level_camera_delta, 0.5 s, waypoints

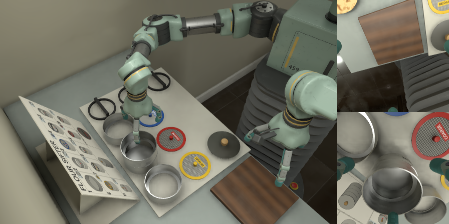R -91 787 591, 0 100 0, 82 0 -58, 111, tips 0 -65 147, 54 31 147, -54 32 147. L 289 655 400, 0 100 0, -79 0 62, 142, tips 0 82 147, 71 -41 147, -71 -41 147. Base. Camera 1795, 0 77 64, 100 -1 0

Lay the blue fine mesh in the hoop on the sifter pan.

R516529616500500499464t500514499i481489500m519489500 L500500500500500500500 B500500500
